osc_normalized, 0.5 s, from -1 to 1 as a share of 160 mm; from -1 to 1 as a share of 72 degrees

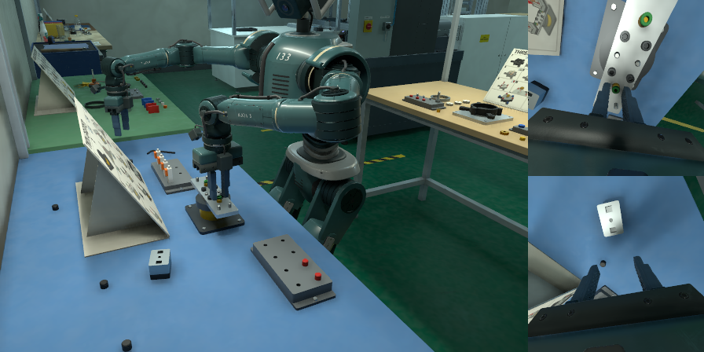R 527 -341 107, 1 1 -100, -50 -87 -1, 58. L 375 223 92, 1 1 -100, -99 -14 -1, 21. Base. Camera 660 1094 556, -38 -82 -42, -91 42 1

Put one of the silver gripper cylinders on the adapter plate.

[0.303, -0.210, -0.095, -0.007, 0.002, -0.022, -0.06, 0.281, 0.236, 0.201, -0.005, 0.003, 0.281, -0.10, 0.000, 0.000, 0.000]
